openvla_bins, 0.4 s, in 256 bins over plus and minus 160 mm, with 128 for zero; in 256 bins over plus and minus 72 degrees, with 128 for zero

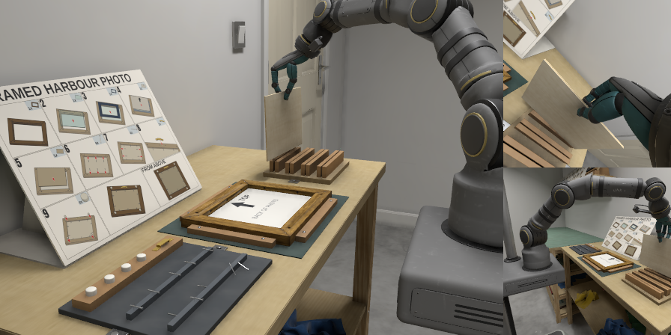R 79 -177 1212, 0 96 27, -91 -11 39, 0, tips 13 34 104, 18 44 105, 2 43 105. Base. Camera 352, 0 -96 -27

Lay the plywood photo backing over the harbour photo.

104 147 60 128 128 128 1 128 128 128 128 128 128 128 128 128 128 128 128
